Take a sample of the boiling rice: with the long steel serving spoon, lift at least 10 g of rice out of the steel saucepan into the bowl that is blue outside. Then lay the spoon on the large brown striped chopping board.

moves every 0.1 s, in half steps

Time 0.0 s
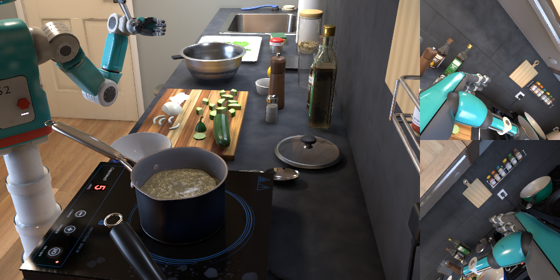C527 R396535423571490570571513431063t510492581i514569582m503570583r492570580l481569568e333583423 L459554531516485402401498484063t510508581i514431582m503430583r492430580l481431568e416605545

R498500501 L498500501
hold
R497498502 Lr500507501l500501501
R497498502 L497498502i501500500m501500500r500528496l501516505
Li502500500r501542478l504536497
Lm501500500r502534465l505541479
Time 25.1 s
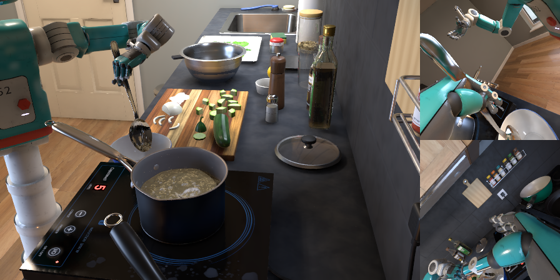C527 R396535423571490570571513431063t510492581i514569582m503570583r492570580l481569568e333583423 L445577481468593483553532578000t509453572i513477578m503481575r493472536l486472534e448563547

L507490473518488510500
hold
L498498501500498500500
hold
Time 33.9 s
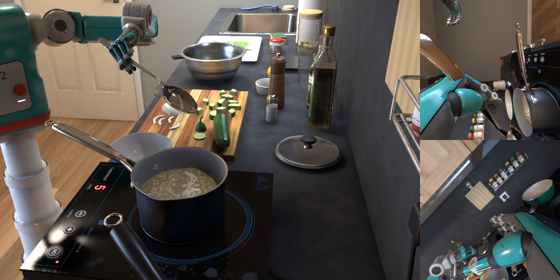C527 R396526423571490570571513431063t510492581i514569582m503570583r492570580l481569568e327570423 L457561456533573440558535574000t509452571i512477578m503481575r493472536l486472534e452560539

L497508453498494504500
L495504442500494507500t505489490
L489494413505490516500
L479480384512488523500i494510492
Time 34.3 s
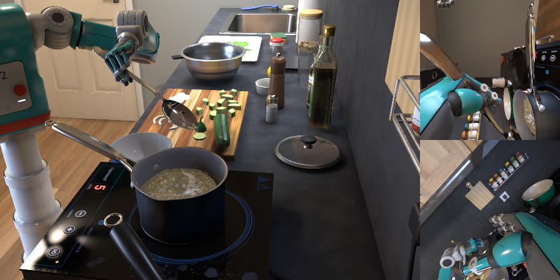C527 R396526424571490570571513430063t510492581i514569582m503570583r492570580l481569568e327570423 L457562442531576443551538578000t509452571i512477578m503481575r493472536l486472534e454568521

L473470371517490527500
L474472380518490529500
L480488409514492527500i493511491
L491510442512496523500
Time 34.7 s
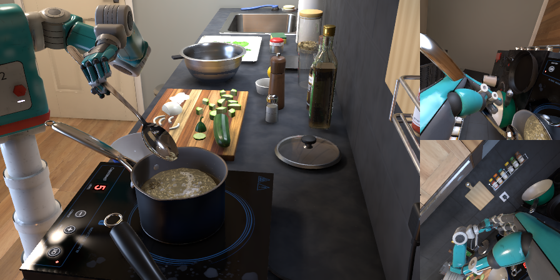C527 R396526423571489570571513431063t510492581i514569582m503570583r492570580l481569568e327570423 L451559416518587455537536585000t509452571i513477579m503481575r493472536l486472534e450562492

L500530474511498522500
L503544493509500518500
L496560505506500513500
L493564507505500511500
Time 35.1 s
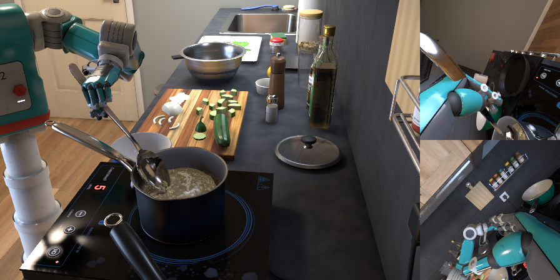C527 R396526423571489570571513431063t510492581i514569582m503570583r492570580l481569568e327570423 L451568413506592462532535588000t509452571i513477579m503481575r493472536l486472534e447565489

L509544499509498518500
L525522492514500527500
L524510490513500525500
L513510494
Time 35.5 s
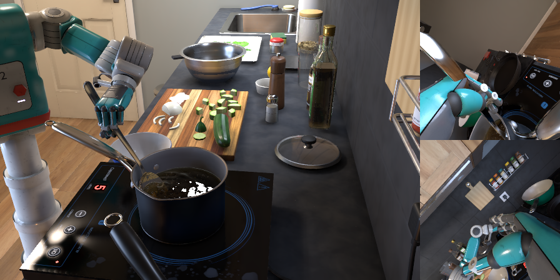C527 R396526423571489570571513431063t510492581i514569582m503570583r492570580l481569568e327570423 L454575411491595470526532591000t509452571i513477578m503481575r493472536l486472534e445564485

L504520502494500490500
L501530506487500475500
L513534502485500472500
L528530497487500475500
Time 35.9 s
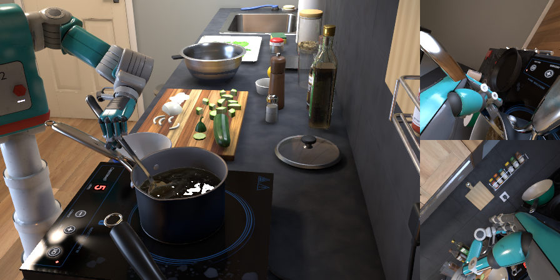C527 R396526423571490570571513431063t510492581i514569582m503570583r492570580l481569568e327570423 L456581410503593463531534589000t509452571i512477578m503481575r493472536l486472534e445568487

L545522489490500483500
L548514490493500488500t504493494i495509493m499503497
L532506495495500491500t503496498i496507495m500501499
L513502502499500494500t502504504i498504498m500497503l500500499
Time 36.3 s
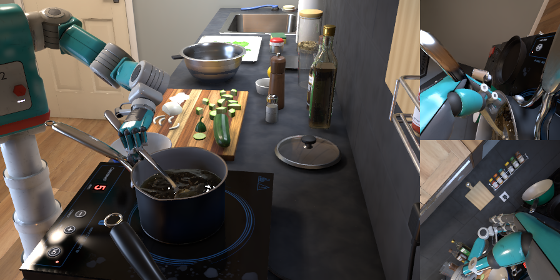C527 R396526423571489570571513431063t510492581i514569582m503570583r492570580l481569568e327570423 L466585407512590458534536587000t509453572i513477578m503481575r493472536l486472534e443565482

L501498506498500497500t502504504i498504498m500496503
L495496508497500495500t502502501m500497502
L494496509496500493500t502500500i495508495m500498501
L492494510496500490500t502499500m501498502l500500501
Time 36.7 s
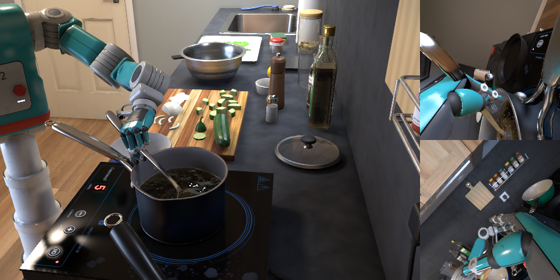C527 R396526423571489570571513431063t510492581i514569582m503570583r492570580l481569568e327570423 L466585407515588456536537586000t510455574i514474580m502479576r493472536l486472533e443566483

L489494509495498489500t502500501
L487496510493498488500
L486498511492500486500t502499500m500499501
L486498511493502485500
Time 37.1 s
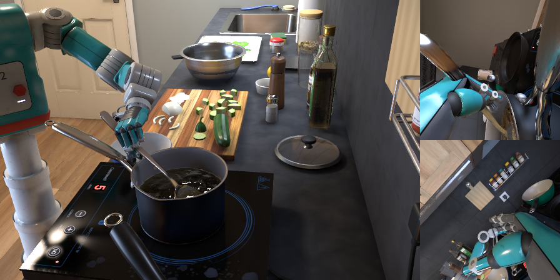C527 R396526423571489570571513431063t510492581i514569582m503570583r492570580l481569568e327570423 L465584408524585452539537585000t509455574i514474580m503479577r493472536l485472534e445571488

L487500510492500484500
L487502510491500485500
L487502510491500485500t503499499
L487502510492500484500
